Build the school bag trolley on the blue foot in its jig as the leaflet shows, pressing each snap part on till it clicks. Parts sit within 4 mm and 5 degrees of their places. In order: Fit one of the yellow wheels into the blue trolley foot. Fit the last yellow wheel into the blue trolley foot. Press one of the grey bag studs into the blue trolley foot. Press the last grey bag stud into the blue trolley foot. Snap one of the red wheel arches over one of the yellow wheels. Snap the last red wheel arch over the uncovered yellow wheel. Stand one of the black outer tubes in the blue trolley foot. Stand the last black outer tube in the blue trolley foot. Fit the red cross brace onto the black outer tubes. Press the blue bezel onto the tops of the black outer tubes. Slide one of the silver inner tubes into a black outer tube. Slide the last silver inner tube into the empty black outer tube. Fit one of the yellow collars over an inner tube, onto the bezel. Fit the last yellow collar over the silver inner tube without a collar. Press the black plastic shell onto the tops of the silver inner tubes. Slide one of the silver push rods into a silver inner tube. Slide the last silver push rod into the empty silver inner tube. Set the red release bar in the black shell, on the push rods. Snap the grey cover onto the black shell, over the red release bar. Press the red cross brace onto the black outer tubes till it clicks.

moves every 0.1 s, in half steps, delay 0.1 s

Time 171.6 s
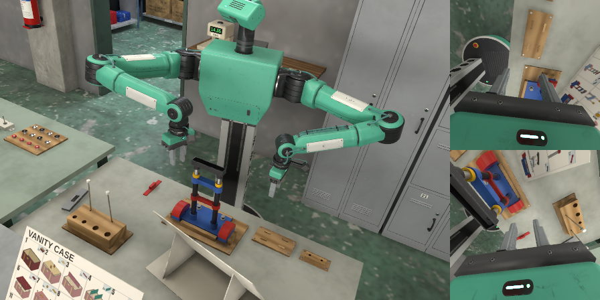C533 R472700522500600500424500435032e394637574 L570730528499600501454500411060e660649533

R405536487498530500500
R405536487498530500500
R408538489500530502500
R406538489500532502500
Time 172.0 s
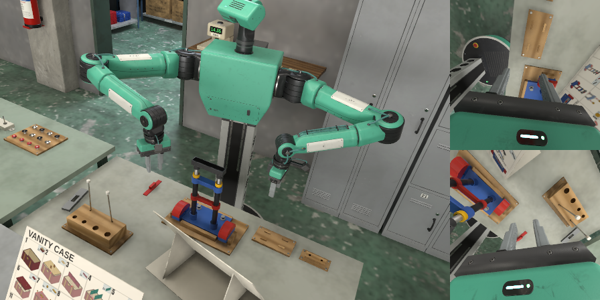C533 R451709519500600500411500454032e385641585 L570730528499600501454500411060e660649533

R408538489500532500500
R408534489500530500500
R406532489500530502500e487514524
R410532488498530502500e489510522
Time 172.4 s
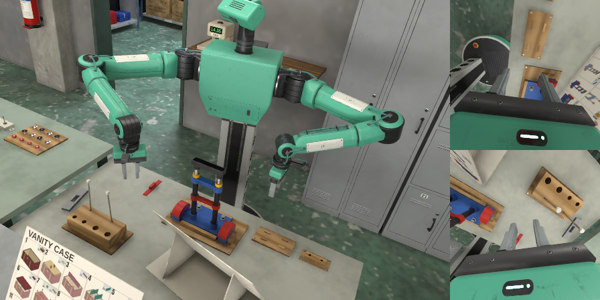C533 R430717516500600500403500476032e380646593 L570730528499600501454500411060e660649533

R424524488498524500500e494508513
R443514494500518500500
R471504498
R492500501
